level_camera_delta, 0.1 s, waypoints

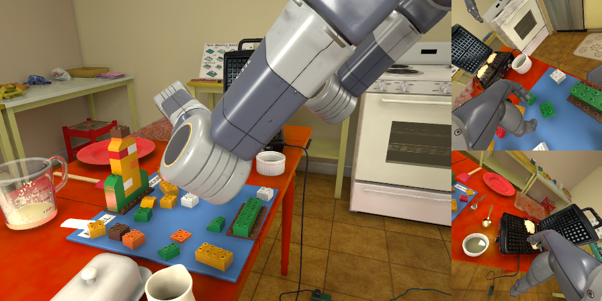R 243 173 989, 0 100 0, -79 0 62, 96, tips 15 -12 123, 21 106 124, 4 106 125, -13 107 122, -28 104 102. L -28 347 746, 0 100 -1, -62 0 -78, 44, tips 15 -17 124, 23 -76 125, 6 -76 125, -10 -40 66, -21 -39 59. Base. Camera 414, -1 35 94, 100 2 0

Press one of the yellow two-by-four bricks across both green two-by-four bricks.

R500500500 L477502533501450501499t500501500i500500500m500500500r500500499l500500500 B500500500
